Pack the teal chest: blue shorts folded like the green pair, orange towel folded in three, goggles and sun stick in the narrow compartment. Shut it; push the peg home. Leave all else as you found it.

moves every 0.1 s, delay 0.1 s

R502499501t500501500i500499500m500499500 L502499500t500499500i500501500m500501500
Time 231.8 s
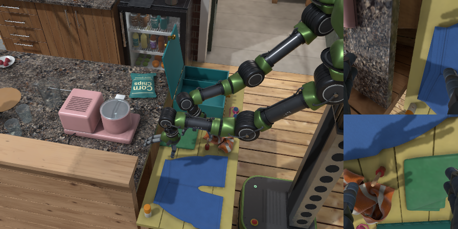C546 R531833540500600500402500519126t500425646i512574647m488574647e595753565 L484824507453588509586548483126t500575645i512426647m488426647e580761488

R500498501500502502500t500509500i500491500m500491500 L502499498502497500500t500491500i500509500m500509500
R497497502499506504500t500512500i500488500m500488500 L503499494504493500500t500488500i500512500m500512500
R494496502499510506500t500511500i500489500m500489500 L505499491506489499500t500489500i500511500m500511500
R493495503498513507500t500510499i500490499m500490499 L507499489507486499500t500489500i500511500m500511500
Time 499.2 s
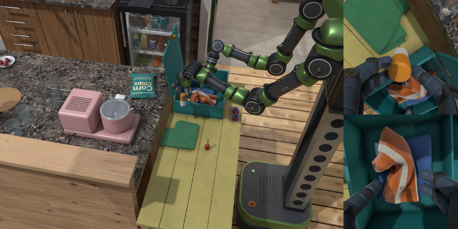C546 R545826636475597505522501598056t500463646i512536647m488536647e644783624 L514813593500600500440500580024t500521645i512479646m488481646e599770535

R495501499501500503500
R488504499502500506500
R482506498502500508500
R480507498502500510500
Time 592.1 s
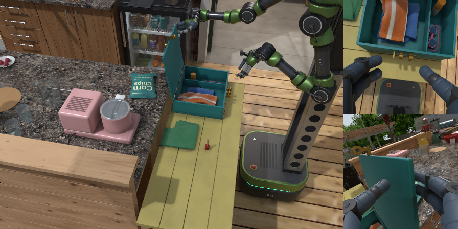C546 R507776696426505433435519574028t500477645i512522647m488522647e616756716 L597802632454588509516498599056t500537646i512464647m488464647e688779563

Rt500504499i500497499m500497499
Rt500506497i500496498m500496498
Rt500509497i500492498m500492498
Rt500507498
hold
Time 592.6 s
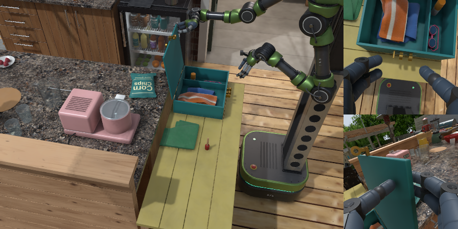C546 R507776696426505433435519574015t500485643i512517645m488517645e616756716 L597802632454588509516498599056t500537646i512464647m488464647e688779563

Rt500503500m500496500
Ri500497499m500496499
Rt500503499
Rt500504499i500496499
Rt500503500i500497500
Rt500502500m500497499
hold
Rt500501500i500498500m500498500
Rt500499500i500499500
Rt500498501i500499500m500499500
Ri500500499m500499500
R503499499501500501500t500498501i500501500
R505498498502500501500m500500499
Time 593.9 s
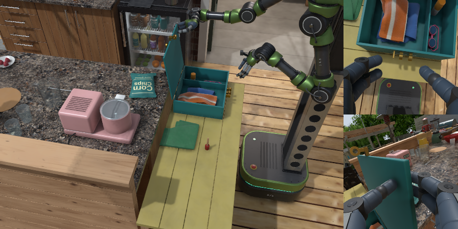C546 R507776697426505433435519574012t500486645i512515646m488515646e616756716 L597802632454588509516498599056t500537646i512464647m488464647e688779563

R507498498503500502500m500500499
R508498498503500502500t500499500
R508498498503500503500
R508498498504500503500t500499500m500500501
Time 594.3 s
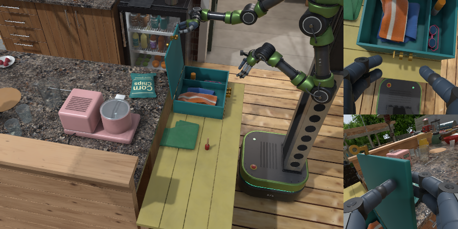C546 R509776696426506434435515574014t500485645i512516646m488516646e618758715 L597802632454588509516498599056t500537646i512464647m488464647e688779563

R508498498504501503500m500499500
R509498498504501502500t500499500m500500501
R509498498503500502500
R508498499503500502500
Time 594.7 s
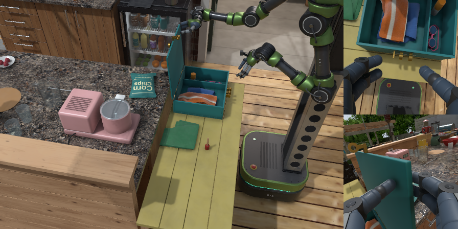C546 R511775696425506434435510575015t500484645i512516646m488516647e621762714 L597802632454588509516498599056t500537646i512464647m488464647e688779563

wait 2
R501499499
Rt500501500i500498500m500497499
Rt500504500i500496500m500494499
Ri500496500
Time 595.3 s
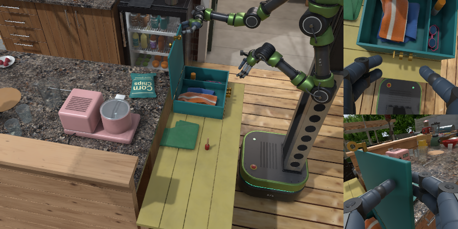C546 R513775696425507435435507576014t500484645i512515646m488515647e623764714 L597802632454588509516498599056t500537646i512464647m488464647e688779563

R502499500t500501500i500495500m500499500
Rt500501499i500499499m500499499
Rt500504498i500497498m500496498
Rt500505498
hold
R501499500
hold
hold
Rm500496499
hold
R502499501
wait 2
R508499499504501503500
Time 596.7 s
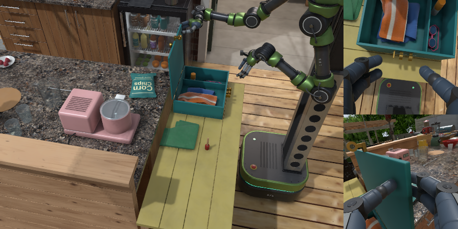C546 R513775696425507434435507575010t500486645i512513646m488513646e623763714 L597802631454588509516498599056t500537646i512464647m488464647e688779563

R516498498507501505500
R523498496510501507500
R525499495512501508500
R527499495513501509500
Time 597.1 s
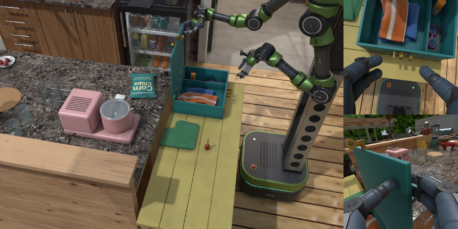C546 R516775695424507435435499576010t500486645i512513646m488513647e628767712 L597802631454588509516498599056t500537646i512464647m488464647e688779563

R527500495514501510500
R528501494514501510500
R529502494515500510500
R530504494515500509500
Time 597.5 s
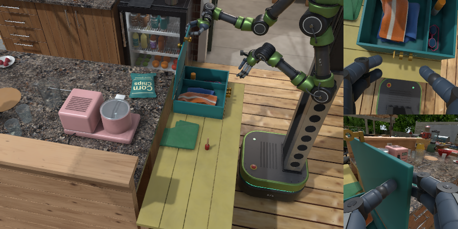C546 R525775693422509438437480575010t500486645i512513646m488513647e637774709 L597802631454588509516498599056t500537646i512464647m488464647e688779563

R531505494516500509500
R531507493516501509500
R531508493516501510500
R531509493516500510500
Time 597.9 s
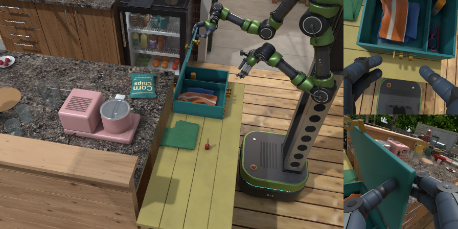C546 R536777691421512440441459570010t500486645i512513646m488513647e648779704 L597802631454588509516498599056t500537646i512464647m488464647e688779563

R530510494515500509500
R529512494515500508500
R529513494515500508500
R528514494514499507500
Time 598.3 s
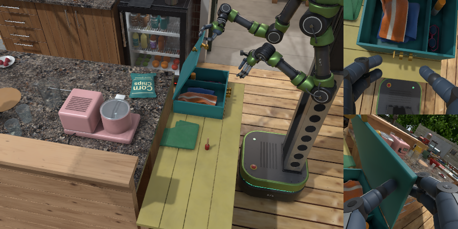C546 R546781689419514443447441561009t500486644i512513646m488512646e659783700 L597802631454588509516498599056t500537646i512464647m488464647e688779563

R527515494512497506500
R526516495511496506500i500498500
R525517495510496505500
R523517495510496505500
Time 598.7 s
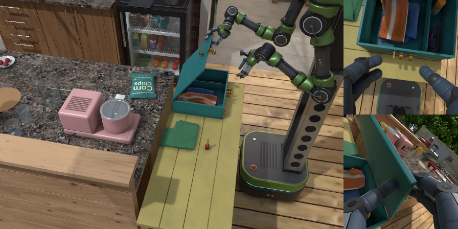C546 R555786687419516443451428549008t500486644i512512646m488512646e669785696 L597802631454588509516498599056t500537646i512464647m488464647e688779563

R521517496509496504500m500497499
R520516496509496504500
R519516496508497504500
R517516497508497504500t500504499i500498499
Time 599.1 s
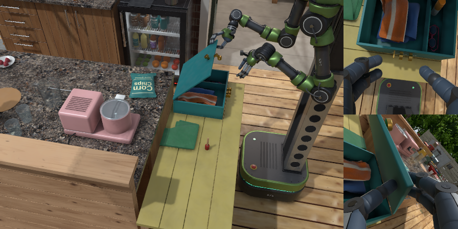C546 R562793686421518441453420538007t500486644i512511646m488511646e676785693 L597802631454588509516498599056t500537646i512464647m488464647e688779563

R515515497507497503500
R511510498
R506504499502499501500
R502501500
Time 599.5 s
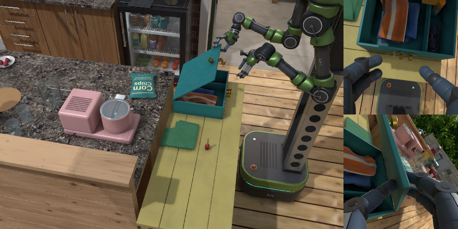C546 R568798685423520440455416530007t500487645i512511645m488511646e681786691 L597802631454588509516498599056t500537646i512464647m488464647e688779563

hold
hold
R505505499502499501500
R510511498504498502500
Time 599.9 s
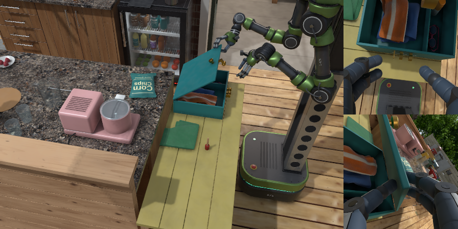C546 R568798685423520440455415529007t500487645i512511645m488511646e682786690 L597802631454588509516498599056t500537646i512464647m488464647e688779563

R514517498506497503500
R515520497507496504500
R515522497508496504500 L500499500500501500500
R515524497509496504500 L499499501499501499500
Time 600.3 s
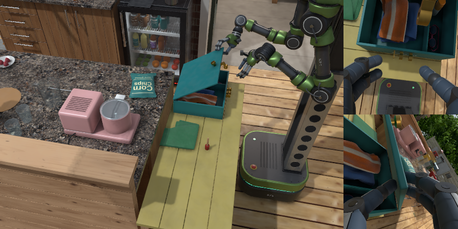C546 R572803684424521438457412523006t500487645i512510645m488511646e685785689 L597802631454588509516498599056t500537646i512464647m488464647e688779563

R514525498509495504500 L498498502499502498500
R514527498509495505500 L497497503498502496500
R513528498509495505500 L495497505498502495500
R512529498509495505500 L490498507498502493500
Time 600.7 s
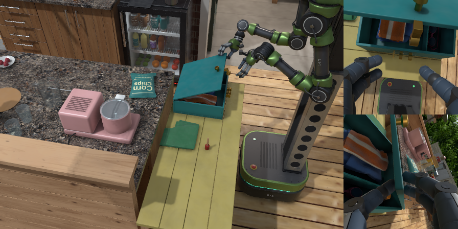C546 R576812683427524436461409511006t500487645i512510645m488510646e690785687 L596802632456589509518499598056t500537646i512464647m488464647e686780565

R510529498509495505500 L482500511497501490500
R509528499508495505500 L475502515497501487500
R507525499507496504500 L470504516497500486500
R505521500506497503500 L469506514497500487500
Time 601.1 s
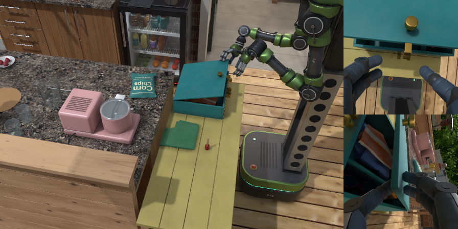C546 R580823682429526435467406499006t500487645i512510645m488510646e693784686 L591802635466594507519500598056t500537646i512464647m488464647e674784574

R504516500505498502500m500499500 L471509512497500488500
R503511500504498502500 L474511510498500488500
R503506499 L478513508498500488500
R502502499502499501500 L482515506498500489500
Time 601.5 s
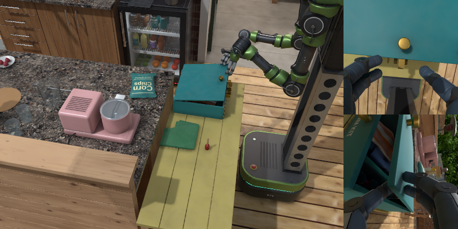C546 R581829682430528434470405492007t500487645i512510645m488511646e694784685 L580805640481598503519500598056t500537646i512464647m488464647e657786584

R501500500 L486517505498500490500
L489518504498500491500
L494513502
hold
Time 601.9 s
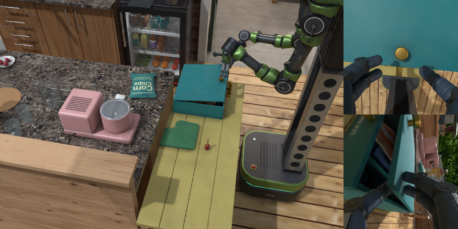C546 R582830682431528434471405490007t500487645i512510645m488511646e694784685 L575811642494600501519500598056t500537646i512464647m488464647e648785588

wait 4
L500500500
hold
L500499500
hold
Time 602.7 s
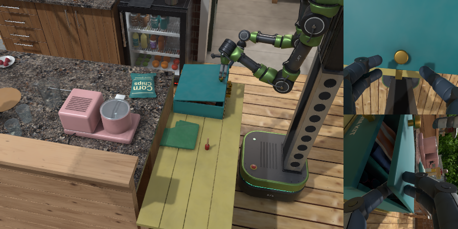C546 R582830682431528434471405490007t500487645i512510645m488511646e694784685 L574813642496600501519500598056t500537646i512464647m488464647e646785589

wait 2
L500506500500500498500t500496500i500504500m500505500
L499513500499500497500t500495500i500505500
Rt500505498 L498518500499500496500t500495500i500505500m500505500
L498519500499500495500m500503499
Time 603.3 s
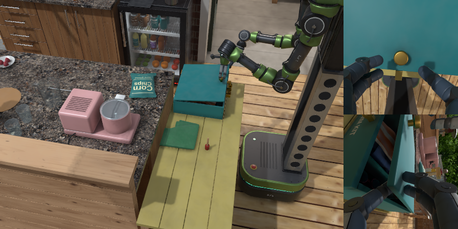C546 R582830682431528434471405490007t500487645i512510645m488511646e694784685 L574814642498600500519500598050t500534646i512467647m488467647e646784589

L498519500499500495500t500492498i500506499m500506498
L498517499499500495500t500499500i500501500m500501500
L499512499
hold
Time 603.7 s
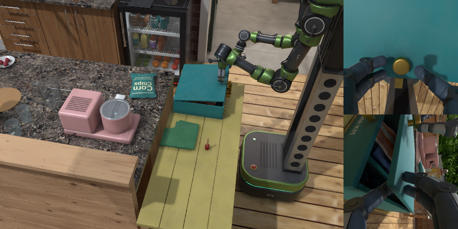C546 R582830682431528434471405490007t500487645i512510645m488511646e694784685 L573821642504600499519500598039t500528645i512472646m488472646e643784590

hold
hold
Lt500496500i500504500m500504500
Lt500495500i500505500m500505500
Lt500495500i500505500m500505500
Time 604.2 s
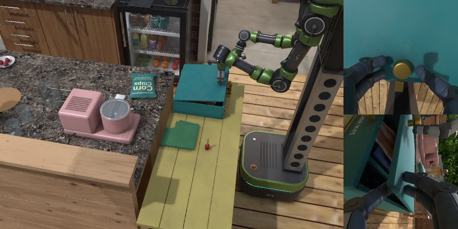C546 R582830682431528434471405490007t500487645i512510645m488511646e694784685 L572823642505600499519500598042t500530646i512471647m488471647e643784590

Lt500495500i500505500m500505500
Lt500495500i500505500m500505500
Lt500495500i500505500m500505500
Lt500495500i500505500m500505500
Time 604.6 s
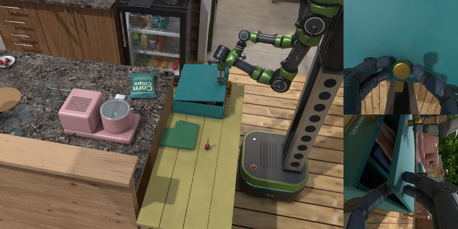C546 R582830682431528434471405490007t500487645i512510645m488511646e694784685 L572823642505600499519500598030t500524646i512477647m488477647e643784590

Lt500500499i500505500m500505500
Lt500501500i500505500m500505500
Li500505500m500505500
Li500505500m500505500
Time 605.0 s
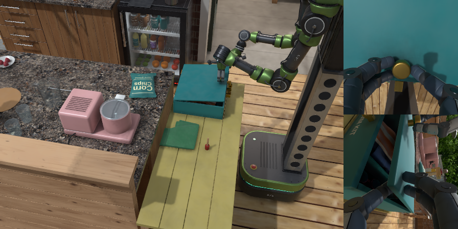C546 R582830682431528434471405490007t500487645i512510645m488511646e694784685 L572823642505600499519500598023t500523645i512483647m488483647e643784590

Li500505500m500506500
Lt500495499i500502499m500502499
Lt500489496i500505497m500506497
Lt500484494i500509495m500510495
Lt500484494i500511495m500511495
L501499500i500511496
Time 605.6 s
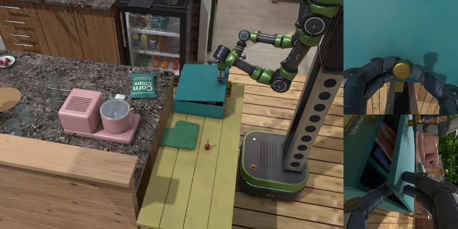C546 R582830682431528434471405490007t500487645i512510645m488511646e694784685 L572823642505600499519500598018t500521645i512486646m488486646e643784590

Lt500486495m500511496
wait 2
Rt500502499i500499500m500499500
Rt500499500i500499500m500499500
Rt500498500i500502500m500502500
Rt500497500i500503500m500503500
Rt500497500i500505500m500505500
Rt500492500i500509500m500510500
Rt500490500i500512501m500512500
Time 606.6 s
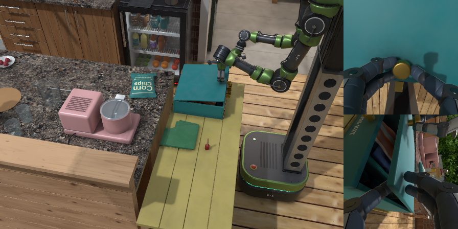C546 R582830682431528434471405490014t500483645i512514645m488514646e694784685 L572823642505600499519500598018t500521645i512486646m488486646e643784590

Ri500510501m500510500
Ri500507501
hold
hold
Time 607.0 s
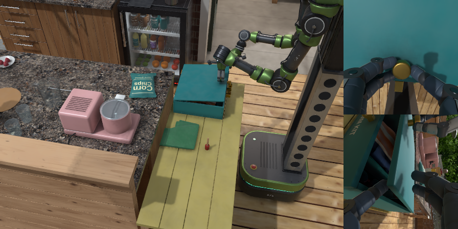C546 R582830682431528434471405490034t500474645i512525646m488525646e694784685 L572823642505600499519500598018t500521645i512486646m488486646e643784590

Rt500499500
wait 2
R507497505
R514495511
R520492516
R522492519
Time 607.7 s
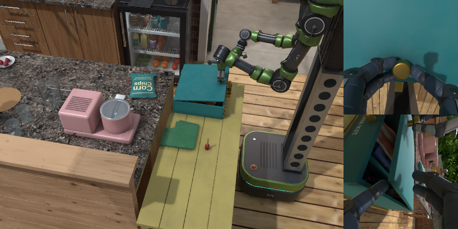C546 R584829684431528434471405490035t500473645i512526646m488525646e695784684 L572823642505600499519500598018t500521645i512486646m488486646e643784590

R522491520
R522491520
R522491519
R520492516
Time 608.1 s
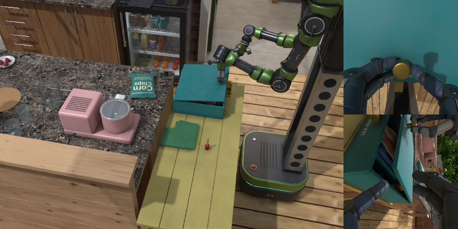C546 R592826691431528434471405490035t500473645i512526646m488525646e697783680 L572823642505600499519500598018t500521645i512486646m488486646e643784590

R513495511
hold
R502499501
R501499500
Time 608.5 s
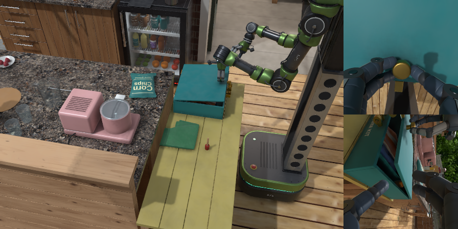C546 R596825695431528434471405490035t500473645i512526646m488525646e697783678 L572823642505600499519500598018t500521645i512486646m488486646e643784590

hold
L501499500501501500500
L501499500501508500500
L501499500501515501500
L501499500501521501500
L501499500501523501500
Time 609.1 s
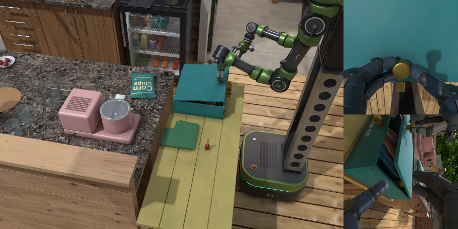C546 R596825695431528434471405490035t500473645i512526646m488525646e697783678 L572823642505600499530499595018t500521645i512486646m488486646e642784591

L501499500501523501500
L501499500501523501500
L500499500501524501500t500487496i500513495
L500500500501523501500
